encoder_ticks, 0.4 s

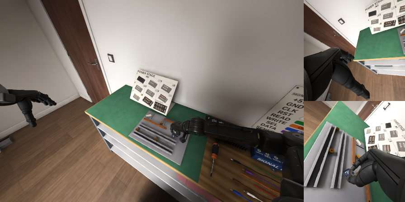R joints 55 64 -82 121 40 -48 42, 457 -191 106, 0 -1 -100, 88 47 0, 7, tips 13 25 104, 14 51 106, 6 38 53, -9 36 47, -18 35 43. L joints 155 85 -128 127 86 -80 42, 425 332 403, 0 0 -100, -100 0 0, 81, tips 13 10 103, 18 -89 104, 3 -90 105, -11 -90 102, -24 -88 86. Torso joints 836. Base. Camera 137 -10 664, 75 -10 -65, -13 -99 0
2678,2776,1115,3421,2509,1504,2521,7,13,25,104,14,51,106,6,38,53,-9,36,47,-18,35,43,3810,3011,586,3494,3021,1138,2525,81,13,10,103,18,-89,104,3,-90,105,-11,-90,102,-24,-88,86,836,0,0,2048

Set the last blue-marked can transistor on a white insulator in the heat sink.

2690,2780,1117,3430,2524,1495,2516,0,15,37,101,15,39,102,5,38,53,-9,36,47,-18,35,43,3808,3011,588,3494,3021,1138,2526,81,13,10,103,18,-89,104,3,-90,105,-11,-90,102,-24,-88,86,835,0,0,2048
